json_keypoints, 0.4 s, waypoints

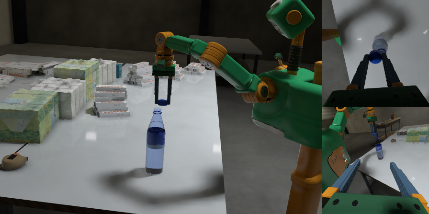R 270 -110 327, 8 97 -21, 95 -14 -28, 80. L 322 395 300, -2 -1 -100, 65 76 -2, 33. Camera -647 1193 681, 74 -60 -31, -62 -78 6
{"right": {"points": [260.4, -226.5, 353.0, 223.1, -102.5, 341.5, 317.9, -116.9, 313.1]}, "left": {"points": [324.8, 395.4, 420.0, 339.5, 414.8, 299.5, 304.5, 374.3, 300.6]}}

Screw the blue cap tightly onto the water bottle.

{"right": {"points": [259.7, -225.9, 353.2, 222.1, -102.0, 341.7, 316.9, -116.2, 313.4]}, "left": {"points": [357.7, 393.3, 418.4, 363.8, 400.4, 298.4, 351.7, 384.5, 298.5]}}
